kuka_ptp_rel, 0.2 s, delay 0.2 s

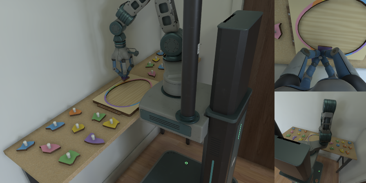R joints 54 -72 6 133 1 41 -30, 421 -50 883, 0 -1 -100, 67 75 0, 7, tips 0 -12 157, 13 0 157, 0 14 157, -13 0 157. Torso joints 566. Base. Camera -339 800 1454, 53 -67 -52, -81 -58 -8

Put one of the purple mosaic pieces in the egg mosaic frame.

PTP_REL {A1 -5.98, A2 -3.09, A3 0.40, A4 -0.65, A5 0.04, A6 0.68, A7 3.24}
GRIP(0.0)
